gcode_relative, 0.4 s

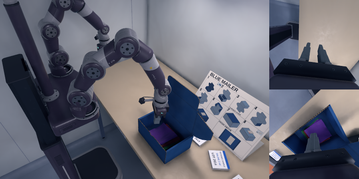R 363 -361 158, -10 0 -100, 43 90 -4, 0. L 354 187 247, -1 0 -100, 100 -1 -1, 28. Base. Camera -64 -870 951, 38 65 -66, 85 -53 -3

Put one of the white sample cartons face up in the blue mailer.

T1 G91 G1 X2.5 Y-14.8 Z15.3 A0.7 B-3.0 C14.0 S0.2
